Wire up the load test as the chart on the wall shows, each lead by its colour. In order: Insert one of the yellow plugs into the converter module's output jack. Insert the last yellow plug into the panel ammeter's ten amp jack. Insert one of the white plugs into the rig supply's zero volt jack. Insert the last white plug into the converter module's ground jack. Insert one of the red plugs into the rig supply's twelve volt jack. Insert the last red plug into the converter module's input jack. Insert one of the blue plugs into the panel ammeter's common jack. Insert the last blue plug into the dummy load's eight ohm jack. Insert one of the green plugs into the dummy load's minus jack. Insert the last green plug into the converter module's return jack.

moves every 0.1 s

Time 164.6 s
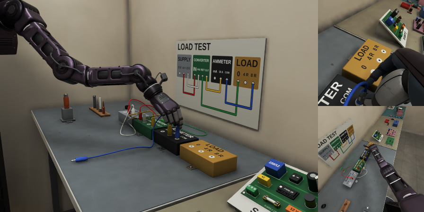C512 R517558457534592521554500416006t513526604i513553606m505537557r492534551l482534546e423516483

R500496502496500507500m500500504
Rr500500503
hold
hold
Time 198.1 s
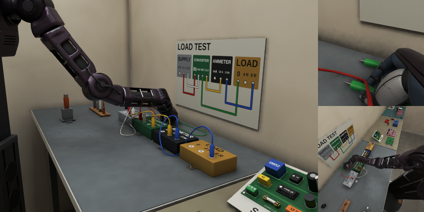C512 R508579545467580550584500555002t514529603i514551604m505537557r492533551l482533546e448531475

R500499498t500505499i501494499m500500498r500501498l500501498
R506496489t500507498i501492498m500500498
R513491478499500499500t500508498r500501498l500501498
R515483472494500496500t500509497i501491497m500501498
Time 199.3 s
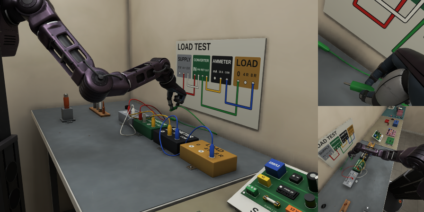C512 R517555513494599511584499554001t513530603i513549604m506538553r491536547l482535543e453525450

R502475451482500490500e513467452
R501479450483501491500t503521491e512460450
R502481449483501490500e504466458
R502484448484500490500
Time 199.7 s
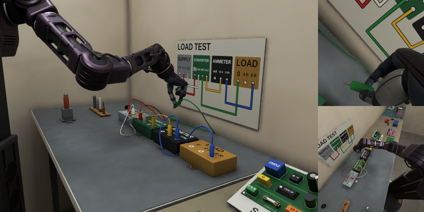C512 R519546492508599488585500553001t513530604i513549604m506538553r491536547l482535543e456512431

R502486446483500490500t502518492i503482492
R501491446483501491500t503520491i504480491e483493474
R502494446483501491500t502518493i501482492
R503498446483501490500t506519492i498480490
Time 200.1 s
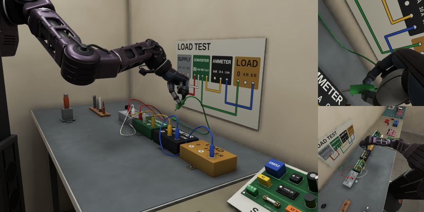C512 R521542469521592466585500552000t510531603i517549605m506538553r491536547l482535543e450508419

R503502447482501489500t507512496i499486494e476504482
R503508452482501489500t507507498i497491496l500501499e473517492
R503514457482501490500t507509497e473522498
R504521466482501490500t505513495i501488495
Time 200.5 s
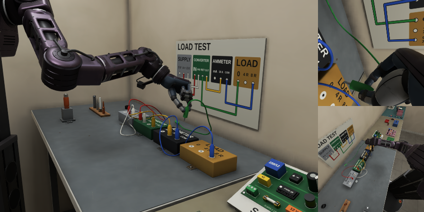C512 R523544448533577445586500551002t515529604i514550605m506538553r491536547l481536542e440512414

R505528476483500490500t502515494i502486495
R506531489487500492500t501517493i503484493
R506530498491500495500t500519492i503481492
R504519502t500521491i504479490
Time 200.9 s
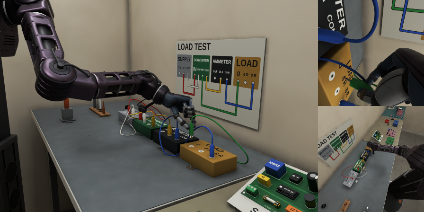C512 R526556441540561432586500551001t517530603i516550605m506538553r491536547l481536542e436518418

Rt499518493i501481492
R499500501500500499500t500511496i498488495
Rt500509497i502490497
hold
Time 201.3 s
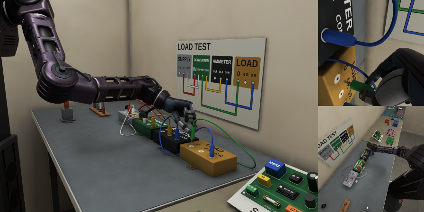C512 R526558441541560431586500551001t514530604i514550605m506538553r491536547l481536542e436519419

hold
hold
hold
R499499502
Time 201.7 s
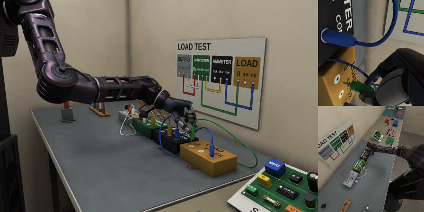C512 R527558442541560431586500551002t513530604i514550605m506538553r491536547l481536542e436519419

hold
hold
hold
R498504501499500494500
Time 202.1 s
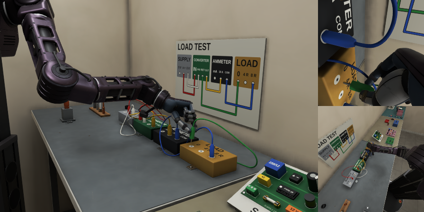C512 R527557442541560431586499551002t513530604i514550605m506538553r491536547l481536542e436520419

R497508502498500490500
R496508502498500491500t501511497i501488496
Rt501510497i501490496
R499500501
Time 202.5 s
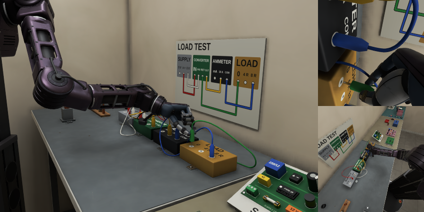C512 R526560442547554430586492551002t513530604i513550605m506538553r491536547l481536542e432524422

hold
hold
hold
R498500501500500502500
R498501501499500504500
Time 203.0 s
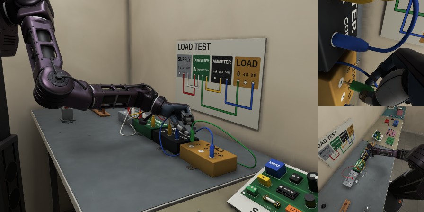C512 R526560442546555430586493551002t513530604i513550605m506538553r491536547l481536542e432524422

R499502501
R499503501
R499503501
R499503501
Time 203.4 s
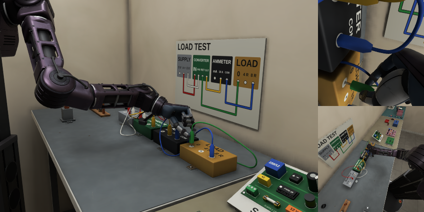C512 R526561442545555430586496551002t513530604i513550605m506538553r491536547l481536542e433523422

R499504501
R499505501
R499506501t502513496i502487496
R499506500t503515495i503485495
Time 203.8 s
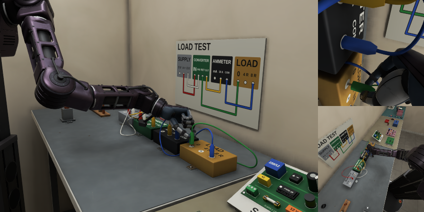C512 R526563442545555430586495551001t512530604i513550605m506538553r491536547l481536542e433524423

R499504500t503517493i503482493
Rt504519492i504479491
Rt504521491i504477490
Rt505522490i505476488
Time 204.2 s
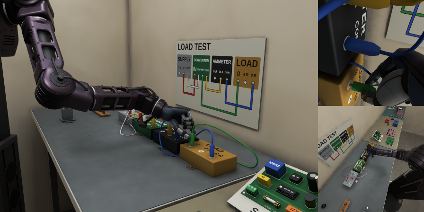C512 R526563443545555430586495551000t510531603i513550605m506538553r491536547l481536542e433524423

hold
R499501500t505520492i504478490m500500501r500500501l500499501
R499499500t503510496i502487495m500500502l501498502
R499498500502501502500t502499500i500499499m500500505r500498505l501497505
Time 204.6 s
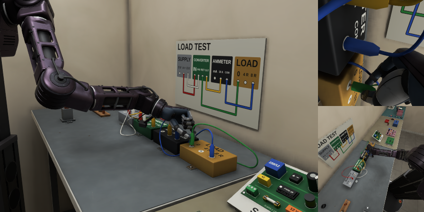C512 R526563443545555430586495551001t511530604i513550605m506538554r492536548l482534544e433524423

R499496499505502504500t502495501i500503500m500499505r500498508l501498506
R500494499509502506500t502495501
R500492499513503507500t502496501i500502501m500500502
R500492500515504509500t500498500m500500502l500500501
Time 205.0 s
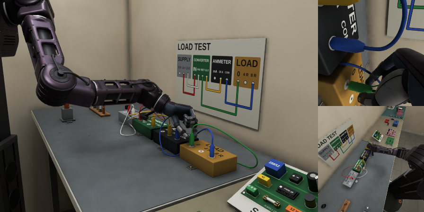C512 R526561442537568437588496547007t513525605i513554606m506537559r492534555l482533549e435522421

R500493500515504509500l500500501
R501494499516504509500i500499500m500500502
R501494499516504508500t500501500
R501494499516504508500m499500502
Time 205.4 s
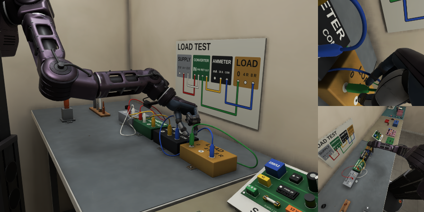C512 R526560442524584452591498542007t513525604i513553606m506537561r492534555l482533550e437518418

R501495498516504508500
R501495498517504508500
R501495498516504507500m500500501
R501496499516503507500
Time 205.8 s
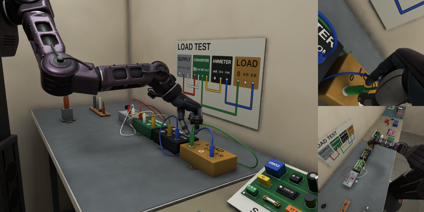C512 R527558441512595472593499536006t513526605i513553606m505537562r492534555l482533550e439514416

R501496498516503507500
R501496498516503506500e503500502
R501496498513503505500e502504505
R500498499509502503500
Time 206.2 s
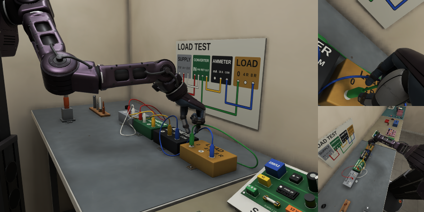C512 R527558441504599490594500533006t513526605i513553606m505537562r492534555l482533550e440513416

R500498500504501501500
hold
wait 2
R498500501
R497501501t500505500i501494500
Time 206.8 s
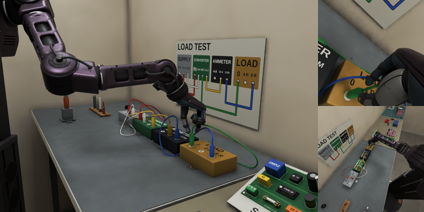C512 R527557441503600493595500532006t513526605i513553606m505537562r492534555l482533550e440514416

hold
R497500501t500505500i501493500
Rt500505500i500493499
Rt499505500i500494499
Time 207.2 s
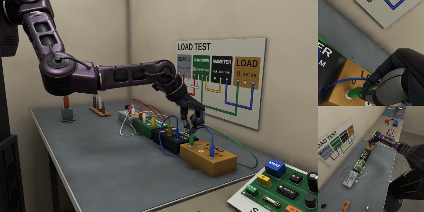C512 R527558441503600493595500532000t513532605i514545606m505537562r492534555l482533550e440514416

R499502501t500505500i501494498
R499506501t500507500i501493498
R499509501t500505499i501496499
R499512500t501511496i502488496m500500499r500500499l500500499
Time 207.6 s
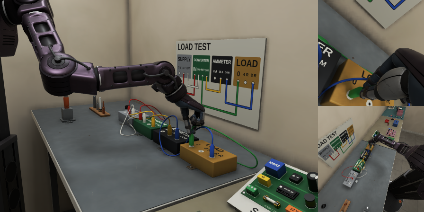C512 R527558441503600494595499532000t512533606i514545606m505537562r492534555l482533550e440514416

R499515500500500501500t501513496i502486495m500500498r500500498l500501498
R499515500m500500497
R498513500m500500497r500500498
Rl501500499
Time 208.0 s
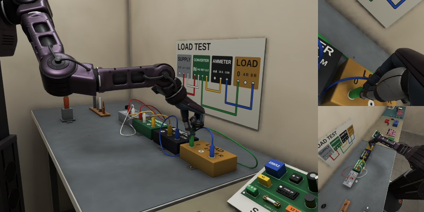C512 R527560441504600494595498533000t512533606i514545606m505537559r492534553l482533548e440515417

R498508500t501507497i502493497m500499500l501500500
R498504500t501497499i500504500m500500502r500500502l500500501
R499500500t500489499i499511500m500500503r500500502
R498496500t500488499i498513499m500500503
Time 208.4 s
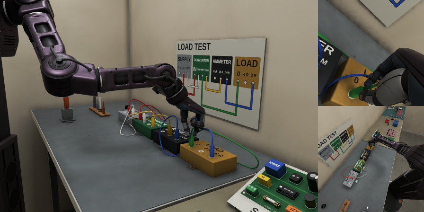C512 R527560441502600494595500532004t513527605i513551606m505537561r492534554l482533549e440515417

R498494501t500490499i499511499r500500501l500500501
Rt500496500i499505500r500500501
Rt500499500i500501500
hold
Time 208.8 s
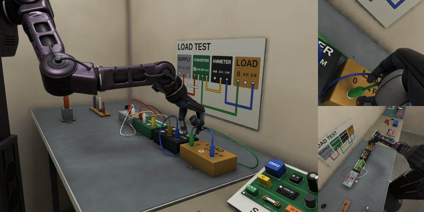C512 R527559441502600494595500532014t512521605i513558605m505536563r492534555l482533549e440514416

hold
R499487504
R498473510500499500500
R498465523502495501500
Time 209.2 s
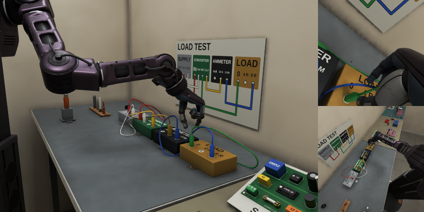C512 R526552443502600494594500533013t512521604i513558605m505536563r492534555l482533549e440513415

R498466536505490502500
R498473547507486503500
R497481552507484503500
R497490554507483504500
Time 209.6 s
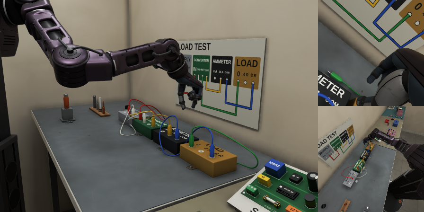C512 R526542462499600503586500551013t512521604i513558605m505536563r492534555l482533549e447509417

R497496554508482505500
R497502553508482506500
R497508551507482506500
R498515547506482506500
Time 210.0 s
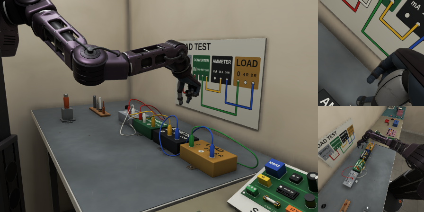C512 R524544483488599511571500571013t512521604i513558605m505536563r492534555l482533549e456509426

R498520541506483506500
R498525531505485505500
R499526519504489504500
R499517509502494502500
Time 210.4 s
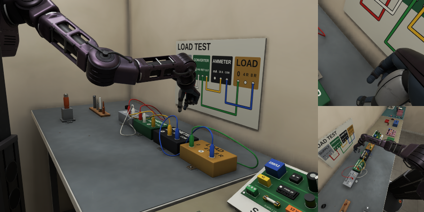C512 R524553494480597514557500582013t512521604i513558605m505536563r492534555l482533549e462511438

R498506503501498501500
hold
hold
hold
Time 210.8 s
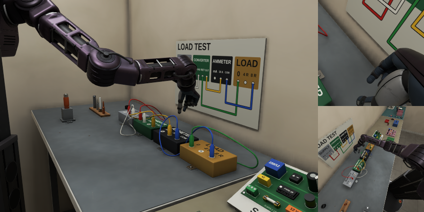C512 R524555494478597514555500583013t512521604i513558605m505536563r492534555l482533549e462511439

R498495502499497497500
R496491505498493493500
R492488509497490490500
R489489514497488488500
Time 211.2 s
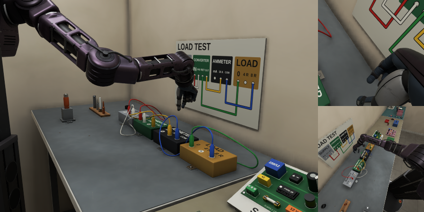C512 R523552496485598511548498588013t512521604i513558605m505536563r492534555l482533549e461511438

R486491518497487488500
R484492522498487487500
R481494526499487487500
R478495530500487487500
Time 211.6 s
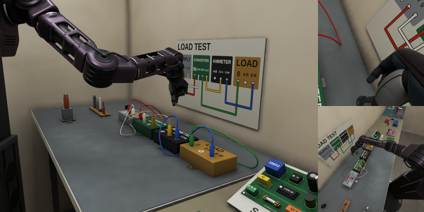C512 R517549504502600506531493595013t512521604i513558605m505536563r492534555l482533549e460512436

R474496535501487488500
R472497539501488489500
R474499537501490491500
R479499531501493494500
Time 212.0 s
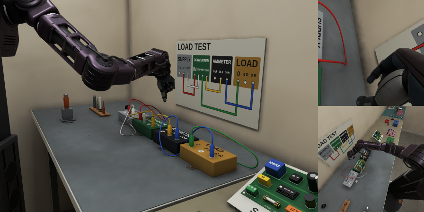C512 R507548520517598509512489599013t512521604i513558605m505536563r492534555l482533549e459514439

R487500518
R495499507500499499500
hold
hold
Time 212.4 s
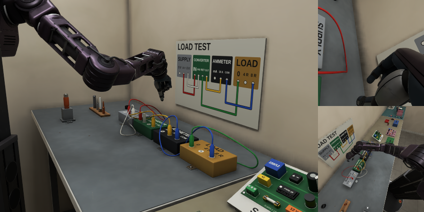C512 R505548522518598510510488599013t512521604i513558605m505536563r492534555l482533549e459515441

R499500500
hold
hold
R498501500
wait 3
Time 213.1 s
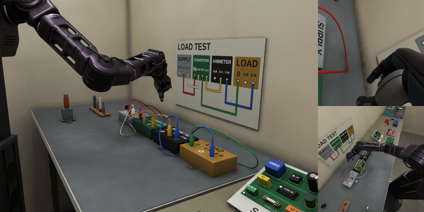C512 R505548522518598510510488599013t512521604i513558605m505536563r492534555l482533549e459515440

B498499500
B489494501
B477488503
B466482504
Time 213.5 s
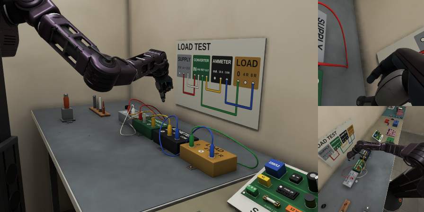C512 R507548518518598509510489599013t512521604i513558605m505536563r492534555l482533549e462515437

B456477505
B449473505
B444470506
B443469506
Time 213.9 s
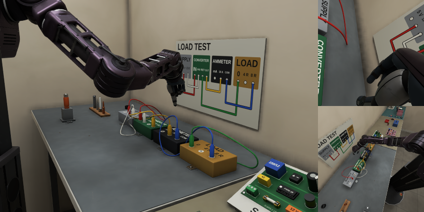C512 R517548501518598510508488599013t512521604i513558605m505536563r492534555l482533549e473515418

B445470506
B449473506
B454476505
B464481504
